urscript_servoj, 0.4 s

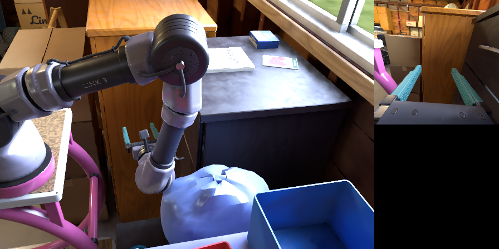R joints 13 63 5 131 49 93 -41, 542 102 244, -10 99 -7, 99 10 0, 80. Camera 503 -757 903, 18 78 -60, 98 -21 3
servoj([0.2187, 1.1037, 0.0916, 2.2950, 0.8508, 1.6213, -0.7157])
rq_move(0)

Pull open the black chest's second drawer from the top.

servoj([0.1834, 1.0818, 0.0718, 2.3196, 0.9203, 1.5971, -0.6970])
